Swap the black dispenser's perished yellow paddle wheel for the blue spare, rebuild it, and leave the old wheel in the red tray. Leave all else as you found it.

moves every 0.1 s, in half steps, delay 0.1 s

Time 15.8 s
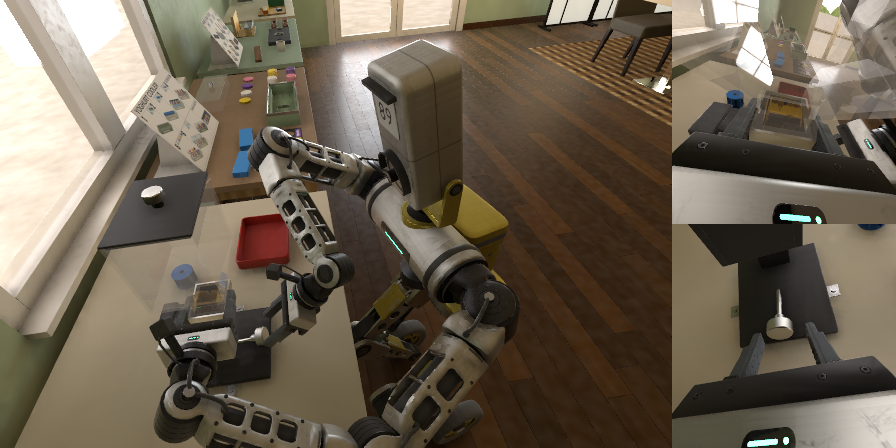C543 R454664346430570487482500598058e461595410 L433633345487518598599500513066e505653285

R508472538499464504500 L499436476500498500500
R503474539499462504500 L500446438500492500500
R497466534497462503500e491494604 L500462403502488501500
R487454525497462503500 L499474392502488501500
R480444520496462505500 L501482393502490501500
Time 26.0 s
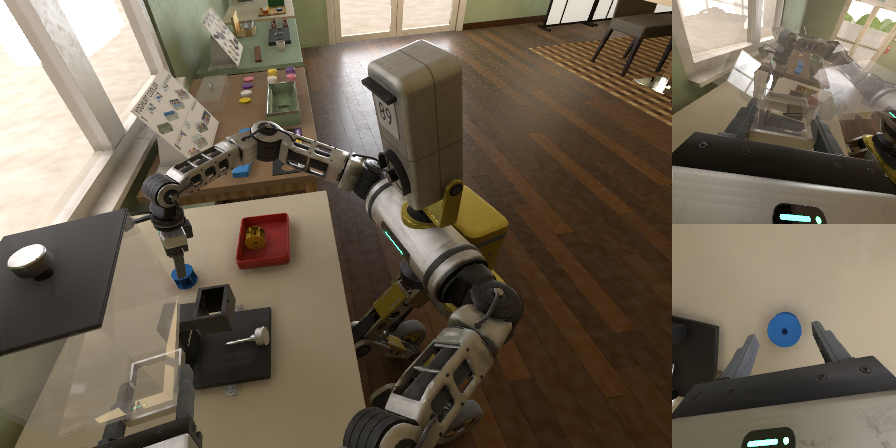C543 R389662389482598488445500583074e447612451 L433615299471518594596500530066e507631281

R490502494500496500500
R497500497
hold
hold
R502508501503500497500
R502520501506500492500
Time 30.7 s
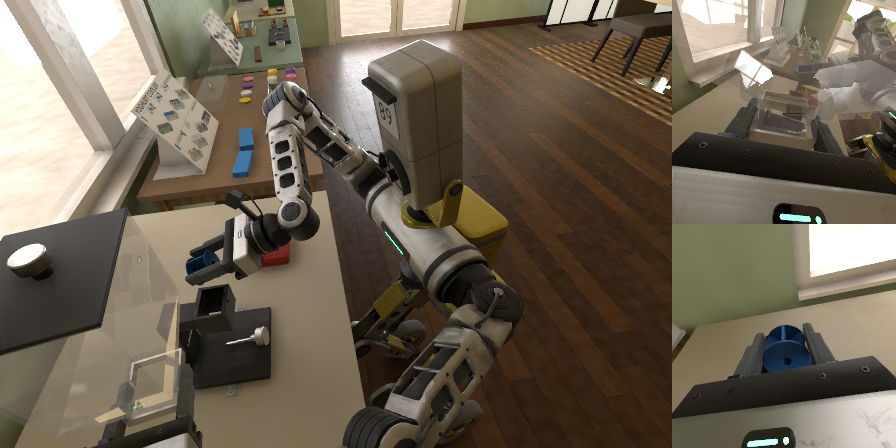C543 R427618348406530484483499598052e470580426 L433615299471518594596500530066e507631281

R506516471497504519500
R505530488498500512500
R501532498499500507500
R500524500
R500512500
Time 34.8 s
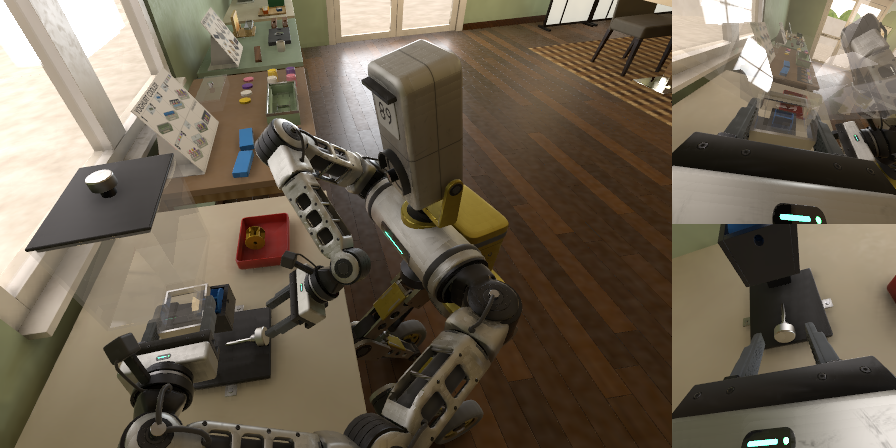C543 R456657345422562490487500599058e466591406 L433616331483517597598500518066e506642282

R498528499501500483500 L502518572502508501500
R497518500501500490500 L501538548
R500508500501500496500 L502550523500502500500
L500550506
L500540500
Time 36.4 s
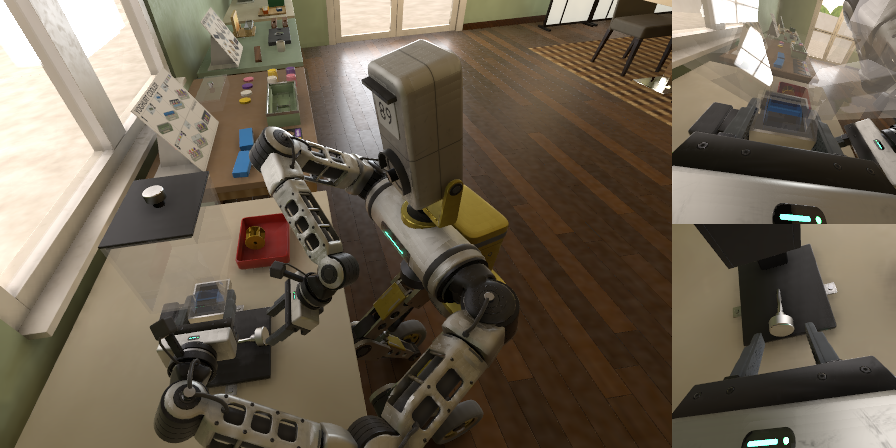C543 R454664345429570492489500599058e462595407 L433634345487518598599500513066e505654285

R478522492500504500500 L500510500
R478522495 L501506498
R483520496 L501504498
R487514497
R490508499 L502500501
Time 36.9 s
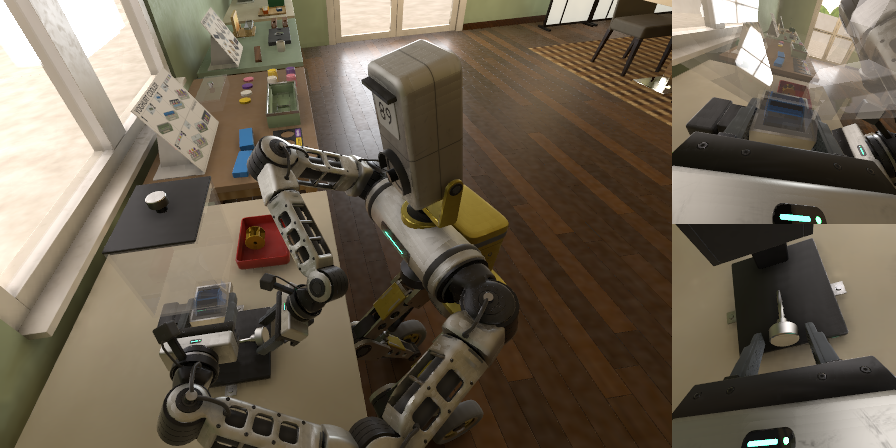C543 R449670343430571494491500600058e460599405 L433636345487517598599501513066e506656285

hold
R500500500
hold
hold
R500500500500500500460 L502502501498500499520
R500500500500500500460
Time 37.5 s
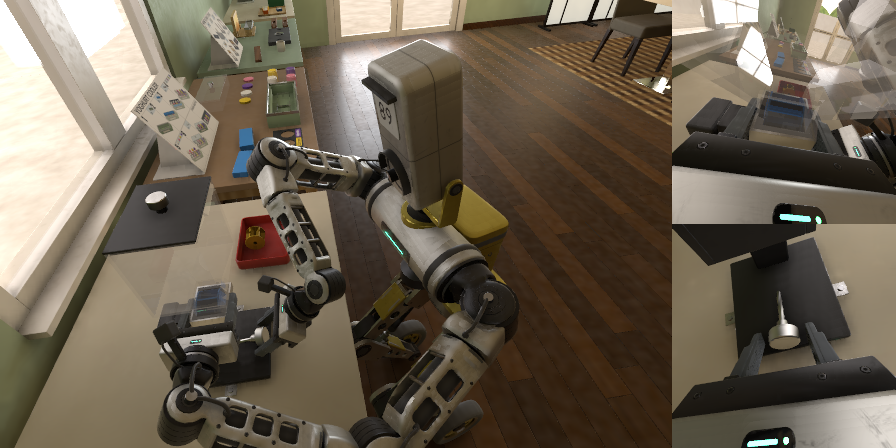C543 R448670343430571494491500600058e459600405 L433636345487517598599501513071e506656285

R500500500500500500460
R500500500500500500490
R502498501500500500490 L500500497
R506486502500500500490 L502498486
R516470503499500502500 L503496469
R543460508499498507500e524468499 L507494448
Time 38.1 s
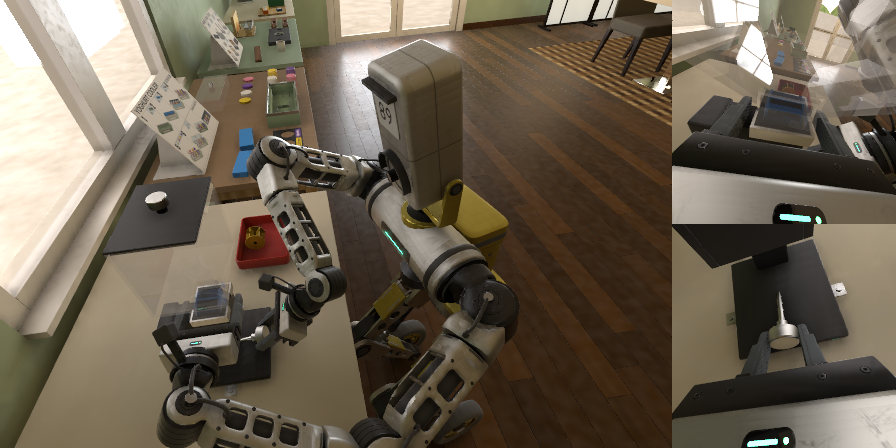C543 R449668343429571493491500600038e460599405 L433636343487518598599500513086e506656285

R567452514498496512500e538458492 L511492431
R569436514500494516500 L520488423494494498500
R558420512499496517500 L526488425485486496500
R536414507497498519500 L529492431480480496500e552474450
R516416503499500517500 L531494435478478495500
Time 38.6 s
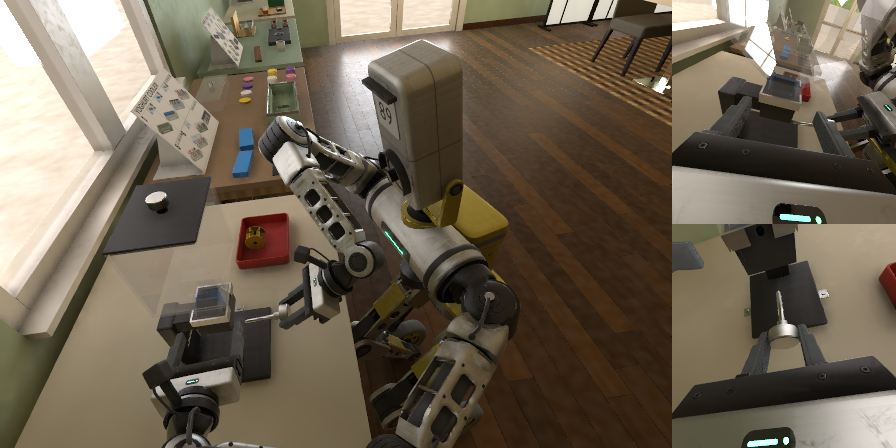C543 R464652346422561489487500599038e469589405 L438633325481524595598499520086e512652278

R500430500498500514500 L530494442480480493500
R493446499499500510500 L527494449481484495500
R488468498 L519494459485486496500
R487484500500500503500 L515496466488488495500
R490494499 L511498478491494498500
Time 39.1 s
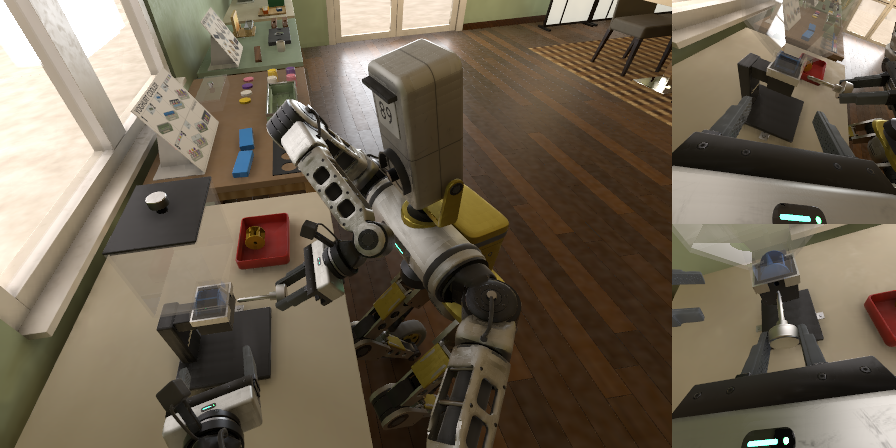C543 R464638346416554489487500599038e474582409 L445632311467541585593500536086e524646268

L507498488496496499500
hold
L501500498
hold
hold
R493502499
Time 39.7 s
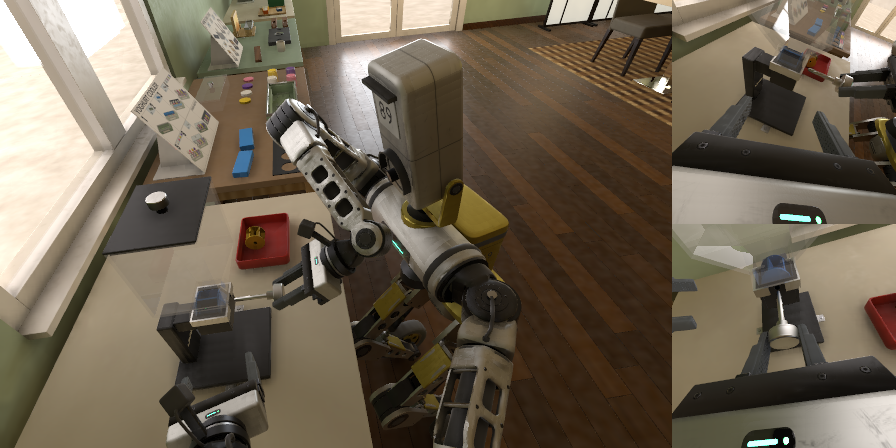C543 R463637346416553489487500599038e473582410 L446632309466543583592500538086e527645267

R484502497
R478502498
R478500498
R478498498
R477500496
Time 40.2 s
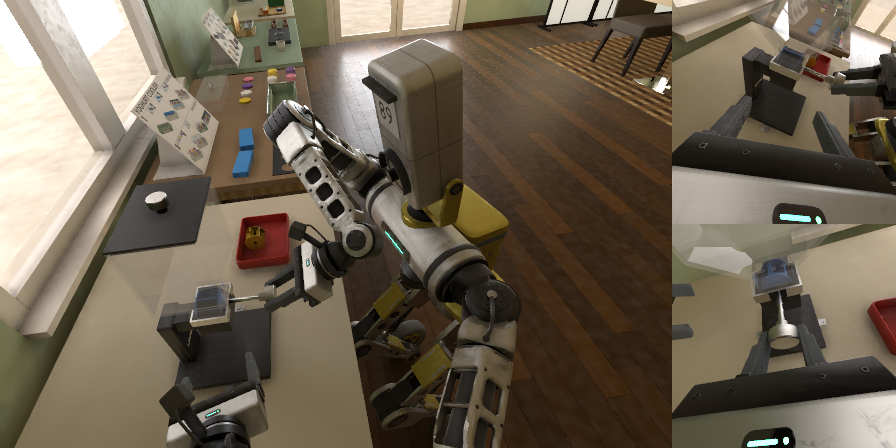C543 R458637345416553489487500599038e472583411 L446632309466543583592500538086e527645267

R467500496
R460500495
R460500495
R464500496
R470500496
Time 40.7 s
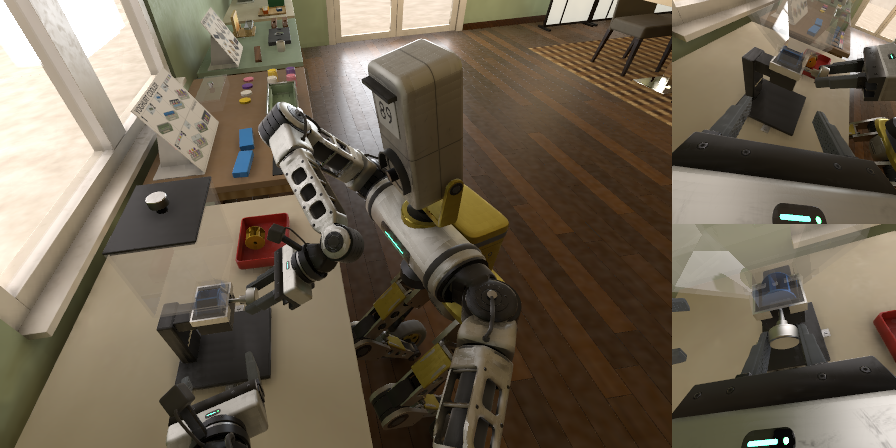C543 R449637344416553489487500599038e468585413 L446632309466543583592500538086e527645267

R474500497
R481502497
R487502500
hold
hold
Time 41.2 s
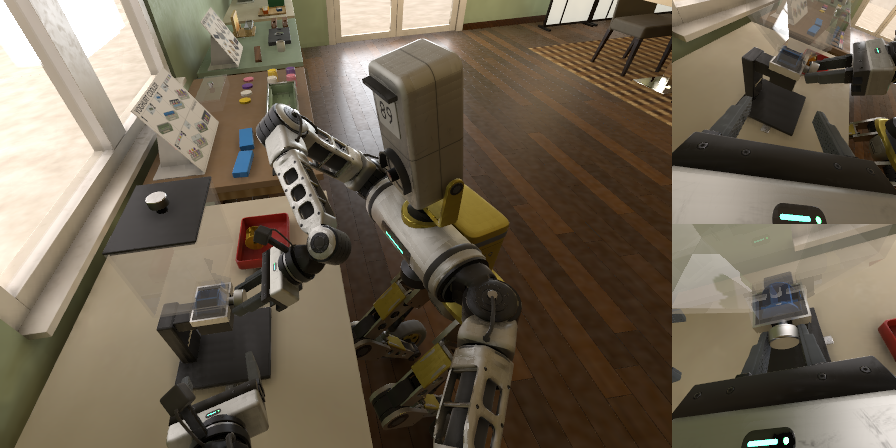C543 R444637344416553489486500599038e466586414 L446632309466543583592500538086e527645267

R494502500498500499500
hold
hold
R494502500502500501537
hold
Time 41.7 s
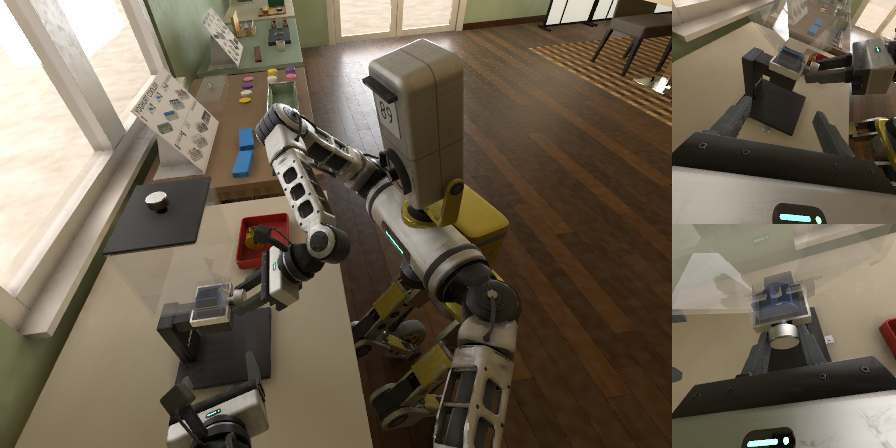C543 R444637344416554488486500599039e466586415 L446632309466543583592500538086e527645267

hold
hold
R503498500
R513498500
R529498503
R546496510e520484498
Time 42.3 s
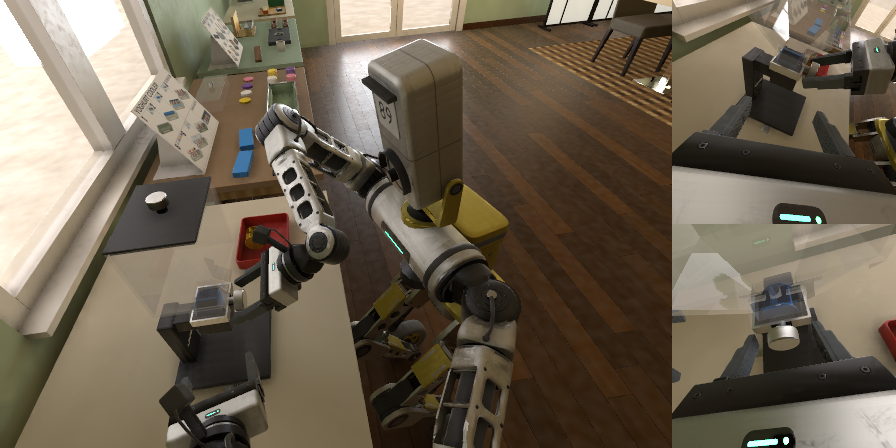C543 R444637344416553488486500599075e466586414 L446632309466543583592500538086e527645267

R558492515500498497500
R560490522500494497500
R553490527501492496500
R542492528501492496500
R532494521500494497500
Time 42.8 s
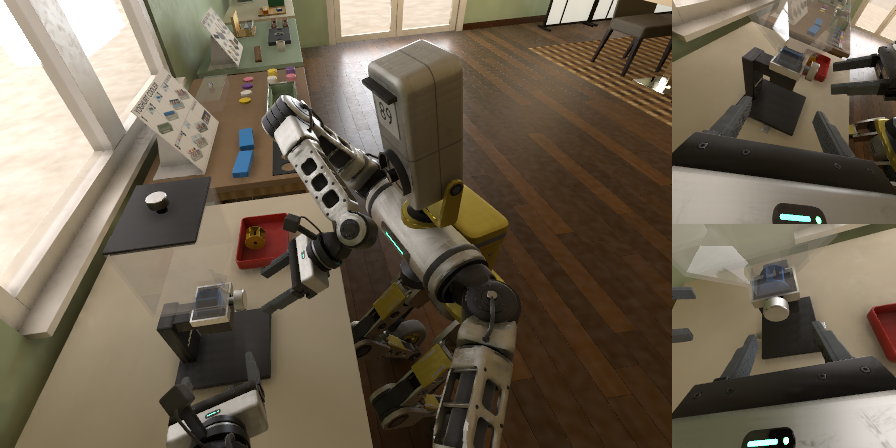C543 R457636347417554486483500599075e470582416 L446632309466543583592500538086e527645267

R521496512
R512496507501498498500
R507498504
hold
hold
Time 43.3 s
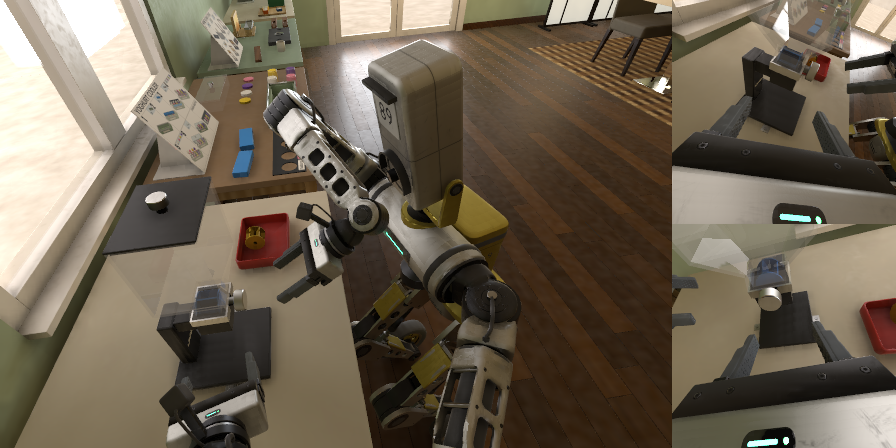C543 R464634352419556482479500598075e471581419 L446632309466543583592500538086e527645267

hold
hold
hold
hold
hold
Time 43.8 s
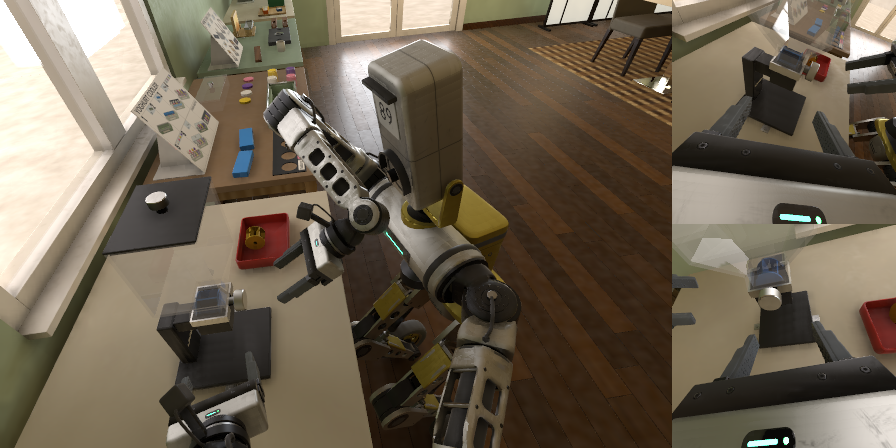C543 R464634352419556483479500598075e471581419 L446632309466543583592500538086e527645267

hold
hold
hold
hold
hold
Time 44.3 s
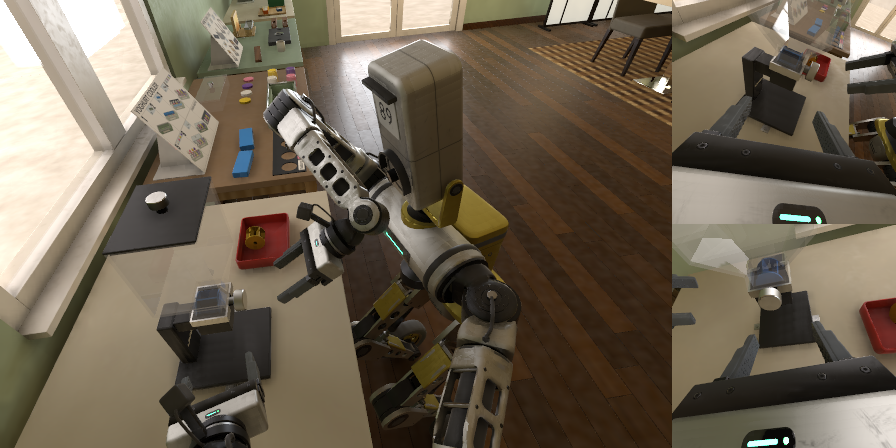C543 R464634352419556483479500598075e471581419 L446632309466543583592500538086e527645267

done
